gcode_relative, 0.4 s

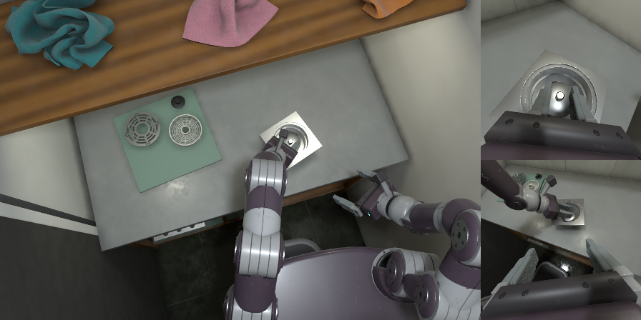R 307 -146 247, 56 39 -73, 58 -82 0, 94. L 521 -49 62, 51 -57 -65, -74 -67 0, 36. Base. Camera 162 193 1356, 24 -5 -97, -19 -98 0

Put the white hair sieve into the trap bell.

T2 G91 G1 X1.1 Y-0.2 Z16.0 A0.1 B0.1 C1.5 S35.6
